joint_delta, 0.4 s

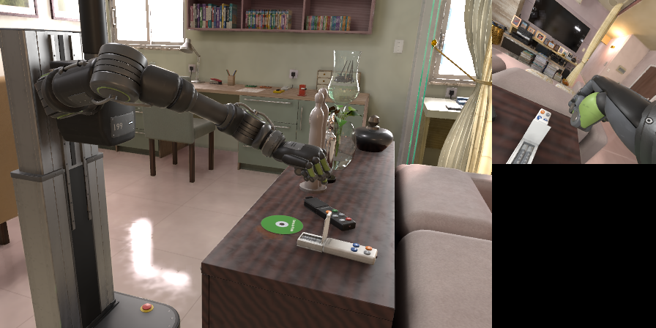R joints 110 26 53 88 -145 -48 115, 669 -33 185, 45 13 -88, 88 -23 42, 0, tips 23 47 76, 21 53 110, 6 50 71, -12 46 64, -27 43 58. Torso joints 687. Camera 751 -879 483, -29 91 -30, 95 31 3

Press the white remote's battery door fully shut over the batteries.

R440391467343521578399500t500501500i500500501m500500501r500500500l500500500
